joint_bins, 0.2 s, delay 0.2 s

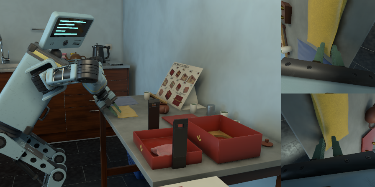R joints -30 126 51 142 44 -69 10, 472 -230 26, 61 0 -79, 79 0 61, 20. L joints 129 3 -103 112 55 -91 24, 473 -52 24, 62 1 -79, -79 -1 -62, 20. Torso joints 302. Base. Camera 171 -1700 479, 28 93 -22, 96 -29 1

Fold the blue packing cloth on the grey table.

138 126 134 124 158 130 112 47 130 130 138 125 145 128 119 47 128 128 128 128
